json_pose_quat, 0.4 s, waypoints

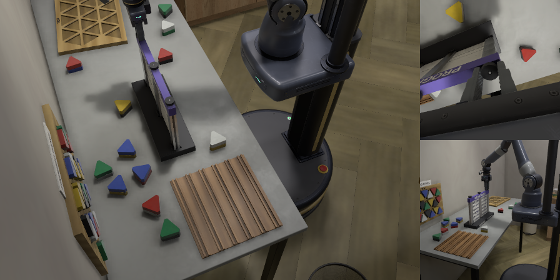R 490 -153 258, 0 0 -100, -7 -100 0, 26. Base. Camera 676 913 1167, -21 -53 -82, -93 38 -1
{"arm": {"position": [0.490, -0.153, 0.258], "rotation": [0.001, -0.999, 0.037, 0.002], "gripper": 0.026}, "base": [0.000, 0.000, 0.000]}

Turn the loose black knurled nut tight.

{"arm": {"position": [0.489, -0.153, 0.259], "rotation": [0.004, -0.973, -0.231, 0.001], "gripper": 0.041}}
